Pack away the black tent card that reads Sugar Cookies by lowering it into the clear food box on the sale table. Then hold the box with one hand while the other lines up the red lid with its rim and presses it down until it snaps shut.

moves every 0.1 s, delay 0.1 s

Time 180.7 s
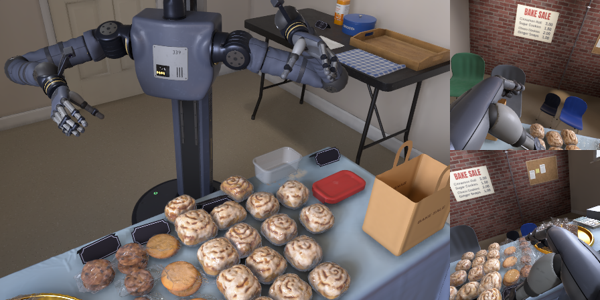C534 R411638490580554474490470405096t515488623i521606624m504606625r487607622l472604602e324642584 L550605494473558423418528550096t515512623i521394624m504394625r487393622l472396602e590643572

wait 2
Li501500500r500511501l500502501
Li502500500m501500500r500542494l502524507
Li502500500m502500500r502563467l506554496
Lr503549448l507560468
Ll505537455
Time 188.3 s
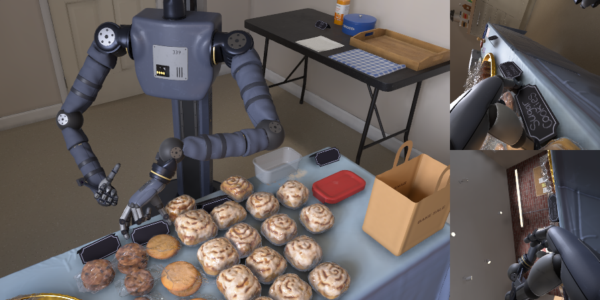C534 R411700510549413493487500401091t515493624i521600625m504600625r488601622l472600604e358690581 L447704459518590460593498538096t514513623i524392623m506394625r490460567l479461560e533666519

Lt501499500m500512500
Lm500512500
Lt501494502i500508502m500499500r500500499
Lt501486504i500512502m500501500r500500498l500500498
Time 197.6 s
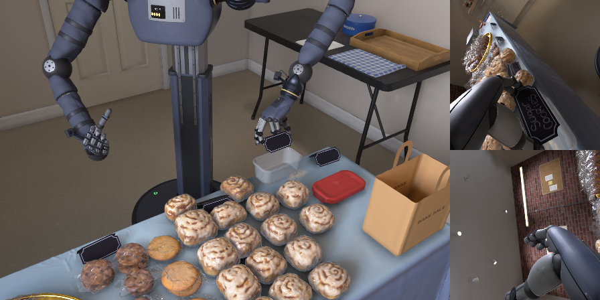C534 R411650510549413493487500401091t515493624i521600625m504600625r488601622l472600604e358639581 L539678535512598485588497548090t514509623i523397623m505412625r490457556l478458551e592566581

L506503493507500504500
L505504491508500505500
L504504490509500505500
L505505490509501505500
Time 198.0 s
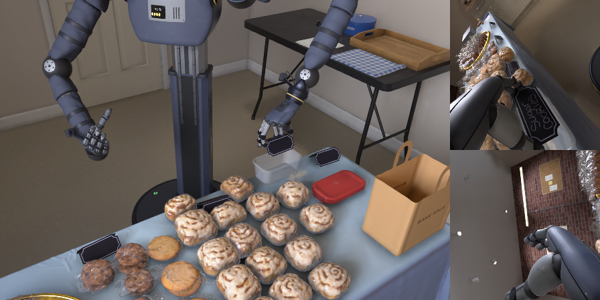C534 R411650510549413493487500401091t515493624i521600625m504600625r488601622l472600604e358639581 L541680532505600496588497548090t514509623i523397623m505412625r490457556l478458551e591564573

L506507490510501506500
L507508488512501507500
L507512491510500505500
L504517496
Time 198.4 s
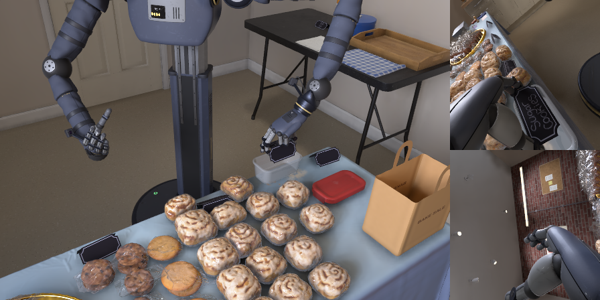C534 R411650510549413493487500401091t515493624i521600625m504600625r488601622l472600604e358639581 L544684528496599512589498546090t514509623i523397623m505412625r490457556l478458551e591570567

L500519498501500501500
L499519500
L500517500
L500515500
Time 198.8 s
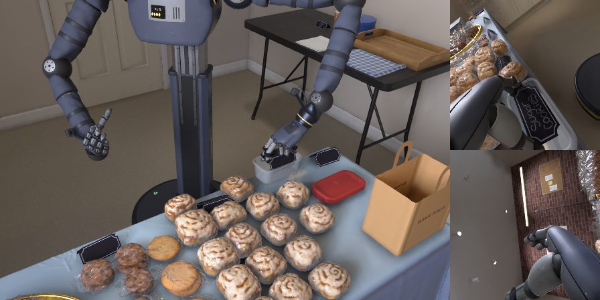C534 R411650510549413493487500401091t515493624i521600625m504600625r488601622l472600604e358639581 L544692528495599513589498546090t514509623i523397623m505412625r490457556l478458551e591579567

L500513501
L499511501
L499509501
L500507500
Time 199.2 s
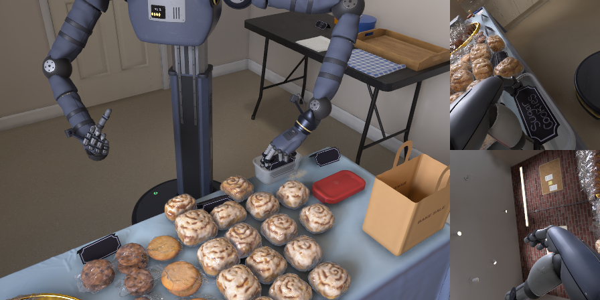C534 R411650510549413493487500401091t515493624i521600625m504600625r488601622l472600604e358639581 L544697528495599513589498546090t514509623i523397623m505412625r490457556l478458551e590584568

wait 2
L500500500
hold
Lt499496501i500500501m500496500
Lt498501500i500496499m500493500
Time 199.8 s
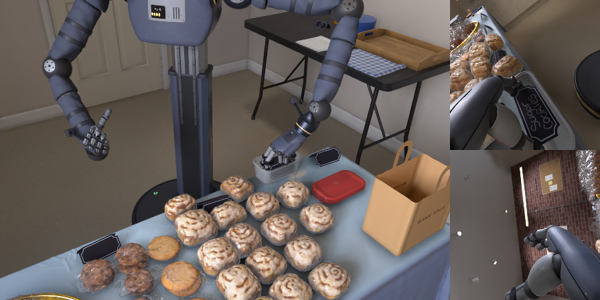C534 R411650510549413493487500401091t515493624i521600625m504600625r488601622l472600604e358639581 L544698528496599513589498546091t514509623i523396623m505411625r490457556l478458551e590585568

Lt498498501i500494498m500493500
Li501494498m500493500
Lt499499501m500493500
Lt498504499i501499500m500493500
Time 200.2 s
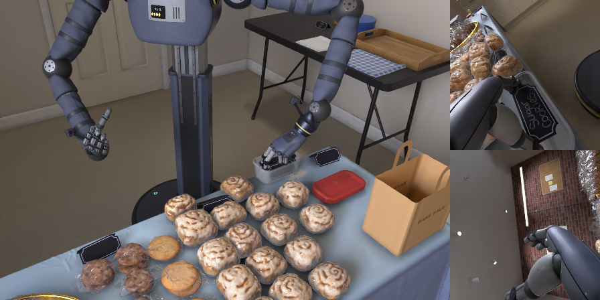C534 R411650510549413493487500401091t515493624i521600625m504600625r488601622l472600604e358639581 L544698528496599513589498546096t512508624i523389621m505403626r490457556l478458551e590585568

Lt498511495m500494499
Lt499508497i500501501m500495500
Lt501502499i498502501m499497500
Lt501500500m499498500
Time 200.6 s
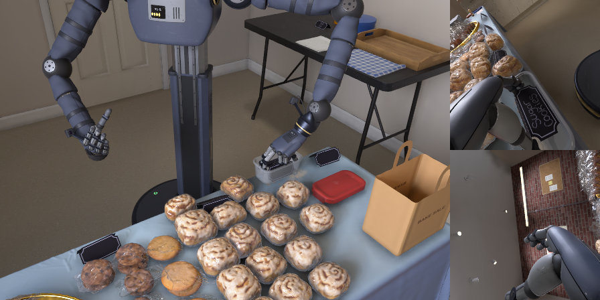C534 R411650510549413493487500401091t515493624i521600625m504600625r488601622l472600604e358639581 L544698528496599513589498546096t510517621i524388621m505395625r490457556l478458551e590585568

Lt502502500i499502501m499497500
Lt501502500i500502501m499497500
Lt502502500i500501501m499496500
Li500499500m500497499
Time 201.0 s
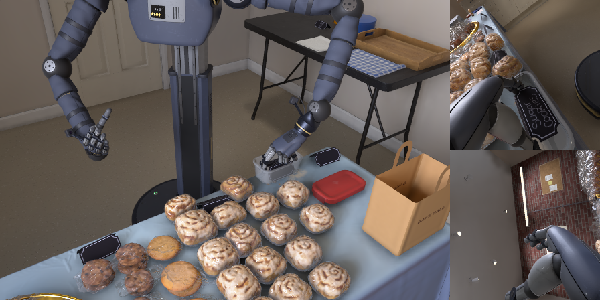C534 R411650510549413493487500401091t515493624i521600625m504600625r488601622l472600604e358639581 L544698528496599513589498546096t512516621i522391623m504393626r490457556l478458551e590585568

Lt501501500i500499500m500499500
Lt499500500m500501500
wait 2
Lt501500500i500499499r500501501l500501501
Lt502498501i501501501m501500500r500501502
Li501502501m502500500r500502506l501502505
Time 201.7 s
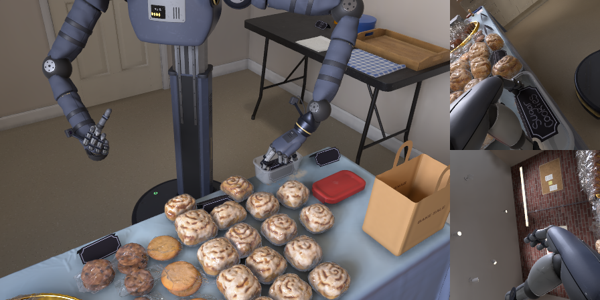C534 R411650510549413493487500401091t515493624i521600625m504600625r488601622l472600604e358639581 L544698528496599513589498546096t512516621i522390623m504394626r490458556l478459551e590585568

hold
Lt501499501
L500497500r500500502l500500502
L500494500r500500502
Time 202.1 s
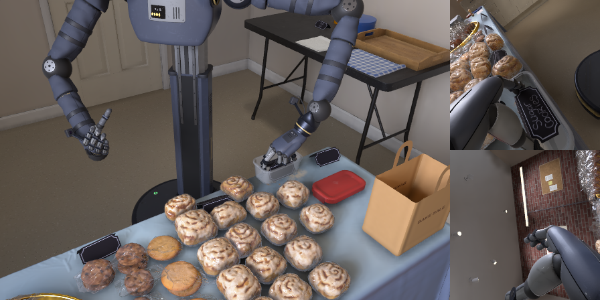C534 R411650510549413493487500401091t515493624i521600625m504600625r488601622l472600604e358639581 L544698528496599513589498546096t514514622i523391623m506394626r490460562l479461556e590584568

L500487499i500501500r500500502l500500502
L501480499t501499500r500500502
L501476498500499500500i500501500r500500502l500500502
L500474499500497500500
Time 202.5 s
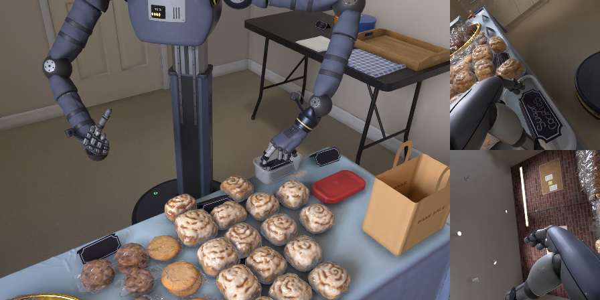C534 R411650510549413493487500401091t515493624i521600625m504600625r488601622l472600604e358639581 L544690527496599513588498547096t515513622i523393623m506394626r490460565l478461558e591577567

L500478500498490499500i500501501r500500501
L500486501497482498500i500502501
L501493502497482497500i501501500
L501497502498487498500i501500500
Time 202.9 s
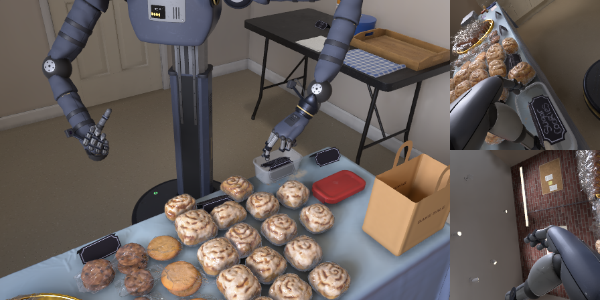C534 R411650510549413493487500401091t515493624i521600625m504600625r488601622l472600604e358639581 L544683527496600509578498562096t515513622i523395624m506394626r490460565l478461559e591567569

L500499501499491499500
L500500500499492499500
L500500500499492498500
L500499501499492499500
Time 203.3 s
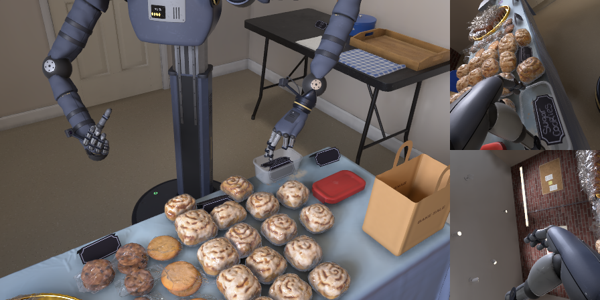C534 R411650510549413493487500401091t515493624i521600625m504600625r488601622l472600604e358639581 L545683527497600506567497574096t515513622i524394624m506394626r490460565l478461559e592568574

L500499502499492499500
L500499501499492498500
L499499501498490498500
L500499501498488499500
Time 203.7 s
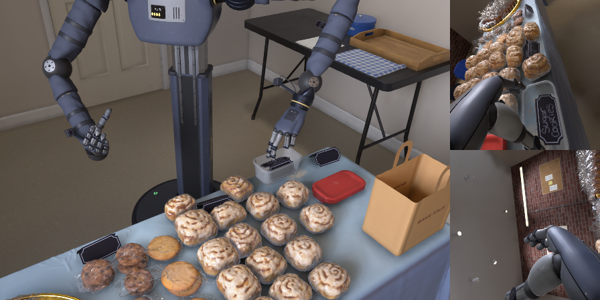C534 R411650510549413493487500401091t515493624i521600625m504600625r488601622l472600604e358639581 L545683528499600505558497581096t515513622i524394624m506394626r490460565l478461559e593572582

L499499501498488499500
L499499502498488498500e501508512
L499499501498483498500
L500500502497476499500e499509509
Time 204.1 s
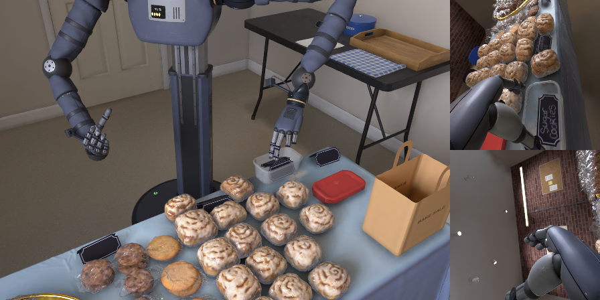C534 R411650510549413493487500401091t515493624i521600625m504600625r488601622l472600604e358639581 L544682529501600502541498591096t515513622i524394624m506394626r490460565l478461559e593576589

L500500502497472502500e500505499
L500502502498471505500e500501485
L501504502499471506500
L501505502499471507500
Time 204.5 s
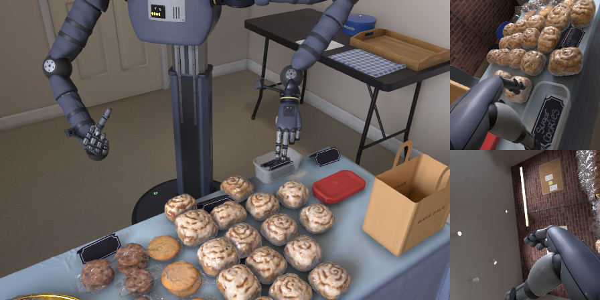C534 R411650510549413493487500401091t515493624i521600625m504600625r488601622l472600604e358639581 L545683529496600498500502600096t515513622i524394624m506394626r490460565l478461559e593577584

L501505502499471507500
L501504502499471507500
L500503502499476506500
L500503502500483504500
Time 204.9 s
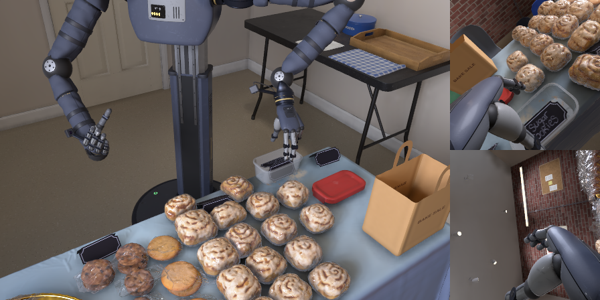C534 R411650510549413493487500401091t515493624i521600625m504600625r488601622l472600604e358639581 L545685530488599492458502591096t515513622i524394624m506394626r490460565l478461559e592579571

L500502502500490502500
hold
hold
L500501500
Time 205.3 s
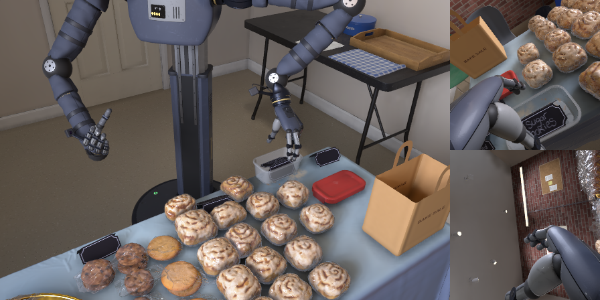C534 R411650510549413493487500401091t515493624i521600625m504600625r488601622l472600604e358639581 L545685530486599490447501585096t515513622i524394624m506394626r490460565l478461559e591579568

L499508498
L498515497
L498518497e492512480
L498519498e493514484
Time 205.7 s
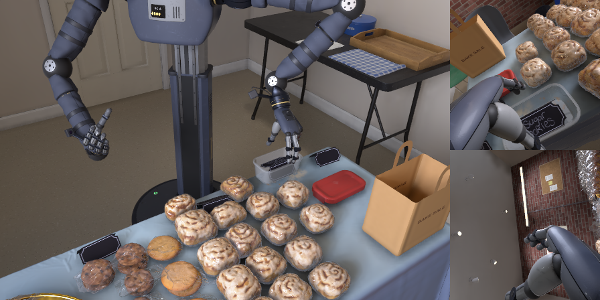C534 R411650510549413493487500401091t515493624i521600625m504600625r488601622l472600604e358639581 L544691529486599490447501585096t515513622i524394624m506394626r490460565l478461559e588583561

L498515500
L498510499
hold
hold
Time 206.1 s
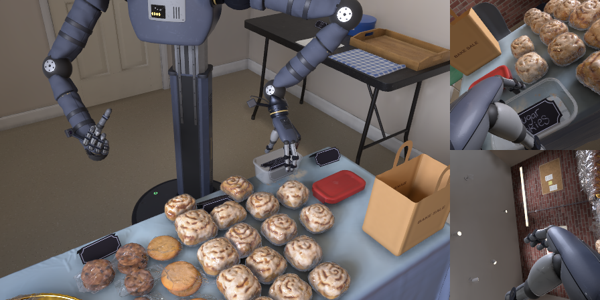C534 R411650510549413493487500401091t515493624i521600625m504600625r488601622l472600604e358639581 L543696529486599491447501585096t515513622i524394624m506394626r490460565l478461559e586587556

L500500500
hold
Lt500492502i500508501m500504499
Lt500484502i500516501m500512499
Li500514501
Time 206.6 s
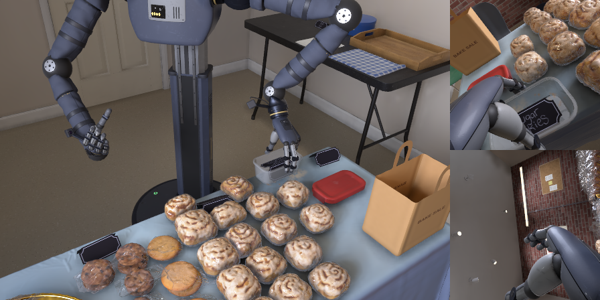C534 R411650510549413493487500401091t515493624i521600625m504600625r488601622l472600604e358639581 L543696529486599491447500585091t515508623i524401624m506402625r490460565l478461559e586587556

Lt500499501i499501500m500506500
Lt500493503i499505502m500500501
Lt501487502i499510502m500503500r500500497l501500497
Lt501480503i499513502m500506500
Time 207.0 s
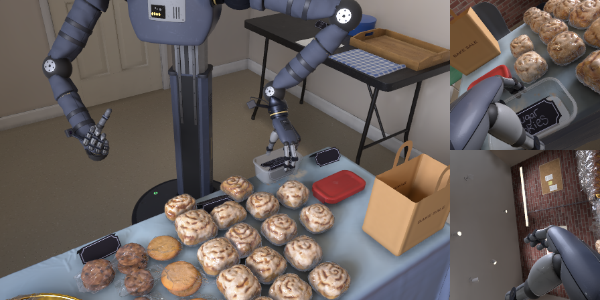C534 R411650510549413493487500401091t515493624i521600625m504600625r488601622l472600604e358639581 L543696529486599491447501585087t515505625i524402625m506404625r490460565l479461559e586587556

Lr500500497
Lt501481501i499515501m500508500r500500497l501500498
Ll500500498
Lr500500497l500500498
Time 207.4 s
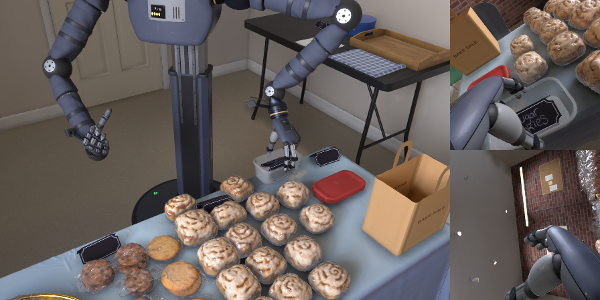C534 R411650510549413493487500401091t515493624i521600625m504600625r488601622l472600604e358639581 L543696529486599491447501585083t515503625i524403625m506406625r490460561l479461555e586587556

L499499500r500500497l500500498
L499495500
L499489500r499499498l500499498
L499480500
